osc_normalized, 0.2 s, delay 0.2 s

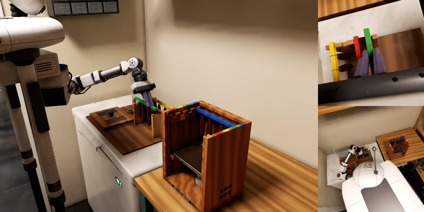R 651 -114 1027, -10 -57 -82, -99 17 0, 11. Base. Camera -124 -1018 1504, 63 68 -38, 73 -69 -3

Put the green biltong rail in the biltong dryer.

[-0.005, -0.010, 0.283, 0.000, 0.000, 0.000, 1.00, 0.000, 0.000, 0.000]
